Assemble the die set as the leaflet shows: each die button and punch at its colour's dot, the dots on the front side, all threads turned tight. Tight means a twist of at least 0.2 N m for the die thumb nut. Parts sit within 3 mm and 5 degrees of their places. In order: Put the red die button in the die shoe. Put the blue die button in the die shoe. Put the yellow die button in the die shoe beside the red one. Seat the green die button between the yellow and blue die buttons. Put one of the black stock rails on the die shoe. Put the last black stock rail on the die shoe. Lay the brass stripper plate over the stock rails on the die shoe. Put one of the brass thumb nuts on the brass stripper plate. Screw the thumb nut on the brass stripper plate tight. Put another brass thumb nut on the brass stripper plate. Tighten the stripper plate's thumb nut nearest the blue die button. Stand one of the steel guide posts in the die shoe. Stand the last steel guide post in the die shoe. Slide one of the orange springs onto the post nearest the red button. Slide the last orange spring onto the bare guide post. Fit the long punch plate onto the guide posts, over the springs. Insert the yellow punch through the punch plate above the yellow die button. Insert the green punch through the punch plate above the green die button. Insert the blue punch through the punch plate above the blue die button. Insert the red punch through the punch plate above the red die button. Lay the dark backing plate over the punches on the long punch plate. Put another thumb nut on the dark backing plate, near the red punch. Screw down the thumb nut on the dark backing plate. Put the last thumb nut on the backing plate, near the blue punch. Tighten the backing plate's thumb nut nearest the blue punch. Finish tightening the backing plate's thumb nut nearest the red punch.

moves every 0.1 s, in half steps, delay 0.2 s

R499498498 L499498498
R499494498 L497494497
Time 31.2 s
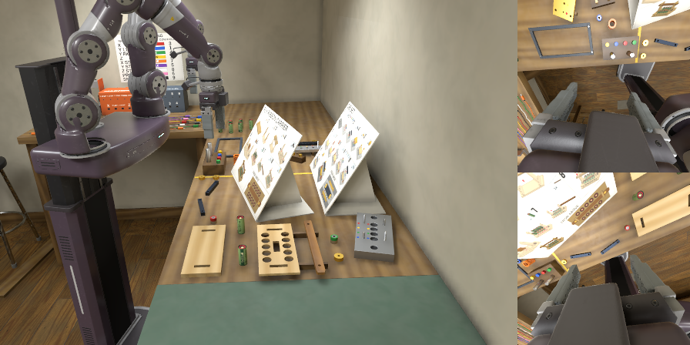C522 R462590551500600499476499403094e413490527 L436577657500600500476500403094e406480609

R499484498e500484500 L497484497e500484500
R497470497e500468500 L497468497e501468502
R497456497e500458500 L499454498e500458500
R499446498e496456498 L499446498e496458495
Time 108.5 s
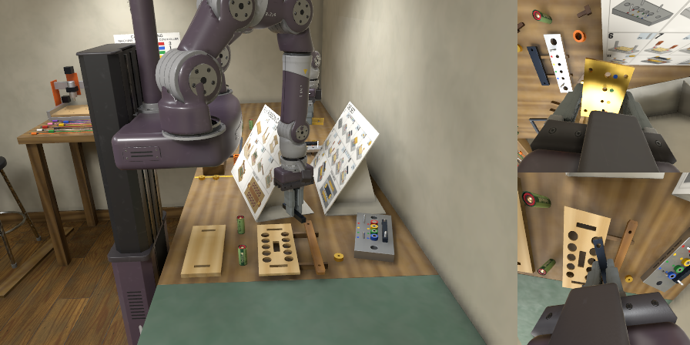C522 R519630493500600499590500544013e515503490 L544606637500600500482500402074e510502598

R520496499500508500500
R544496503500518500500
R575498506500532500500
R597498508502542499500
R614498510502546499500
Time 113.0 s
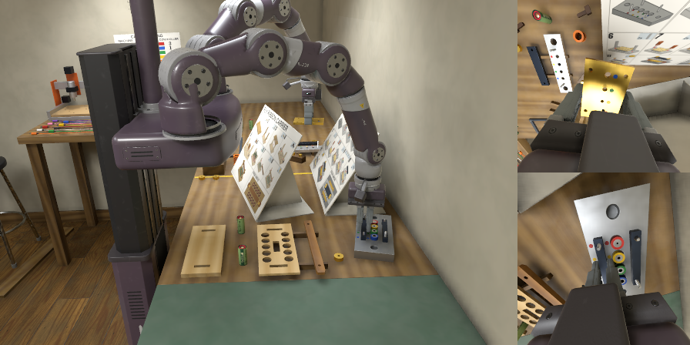C522 R568648498500600500597500475013e535530483 L544606637500600500482500402074e510502598

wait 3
R496498498500500500510 L497488474500508500500
R496502498500500500504 L496482449500516500500
L495474419500524500500
L496470392500532500500
L498466378498538501500
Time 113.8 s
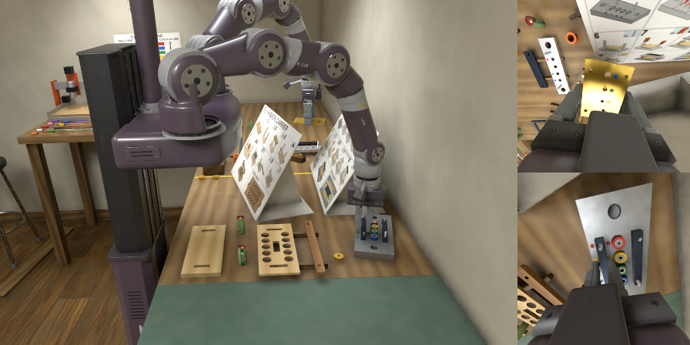C522 R568648498500600499597500475017e535531483 L544604627500600501472501404074e510496593

L501466372498540501500
L503466371498542501500
R497494500 L507466370498542501500
R499478498 L510466370498542501500
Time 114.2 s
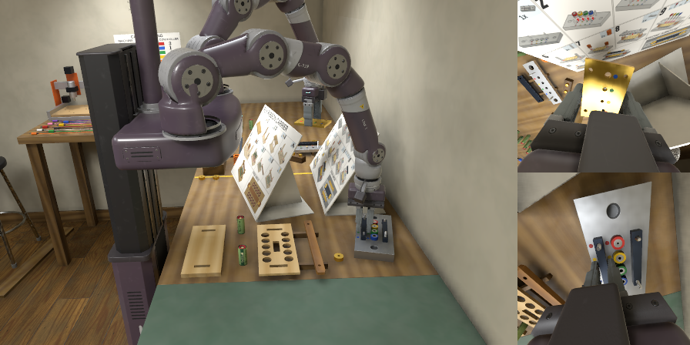C522 R568648498500600500597500475017e535531483 L545598601500600501445501416074e511484578

R497458497 L514466369498542501500
R495438494 L518466371497542500500
R490428488 L521466371497542500500
R480436472 L525466373497542500500
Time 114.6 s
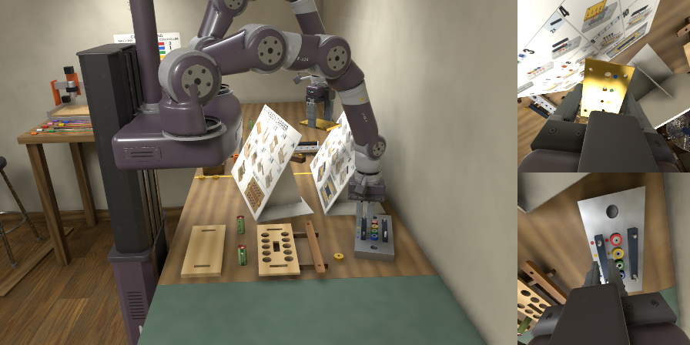C522 R568640497500600500597500475017e534523483 L548592574500600501422501437074e512477561

R469456453 L528466373498542501500
R453478427 L534466374499542498500
R441490409 L536468374499542498500
R434496401 L542468375497542500500
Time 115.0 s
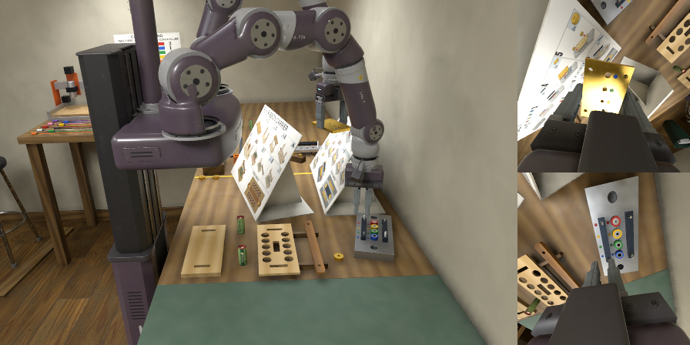C522 R562631488500600500597500476017e533510477 L555586547500600501407500464074e512474546

R432498398 L543468376498542501500
R430498399 L544474386499540498500
R434498404 L538486401499534498500
R441498416 L532512422499528498500
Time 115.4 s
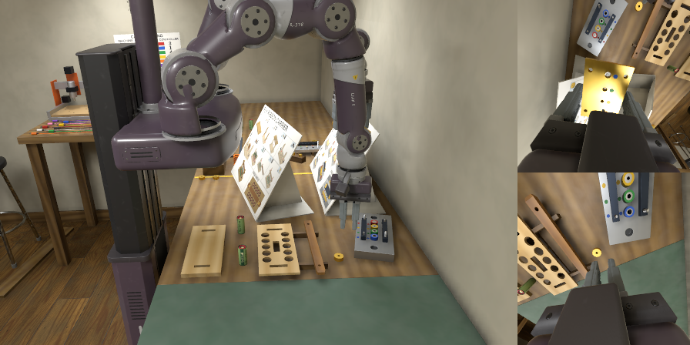C522 R548630467500600501597500476017e533504464 L564580522499600501400499494074e514476533

R450498430 L526540440499522498500
R464500450 L520576458499516498500
R478498467 L516602466499512498500
R487498485 L514618470499512498500
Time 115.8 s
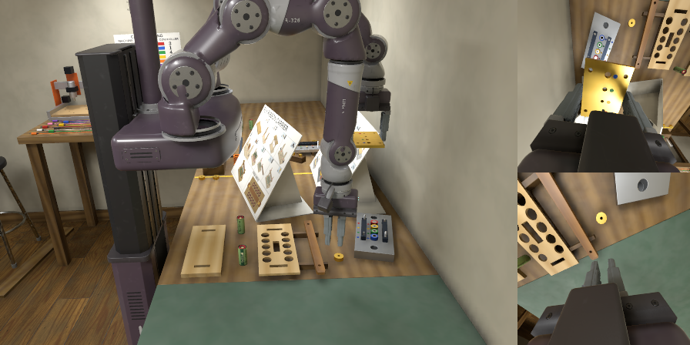C522 R538630452500600501597500476017e533503452 L570589508500600501401500510074e521486524

R493498495 L513622471499512498500
L513622471499510498500
L511616473499510498500
L509598477499508498500
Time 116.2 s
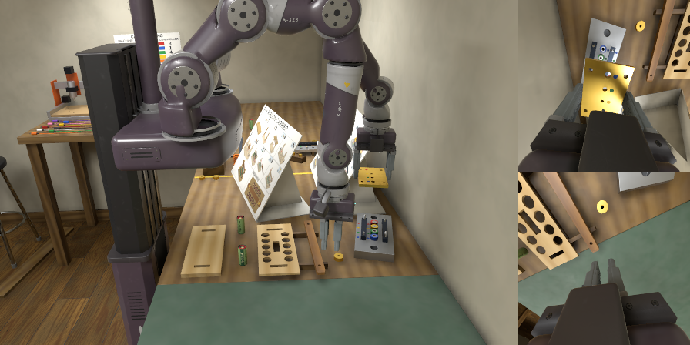C522 R536630450500600500597500476017e532503450 L574615501499600501402499519074e530508518

L506580482499506498500
L504554489499504498500
L501536494
L502520499499502498500
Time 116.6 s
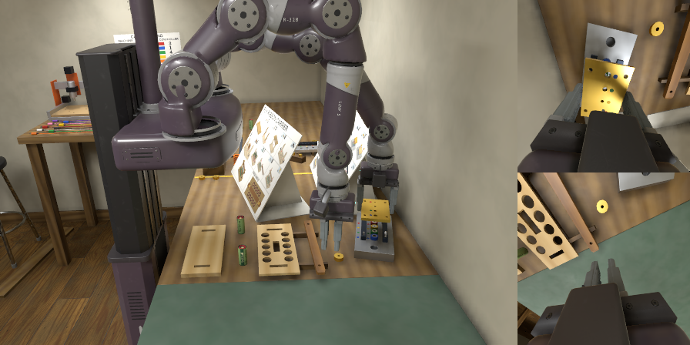C522 R536630450500600500597500475017e532503450 L576634497499600500403499524074e533525515

L500510500
L498502501
hold
hold
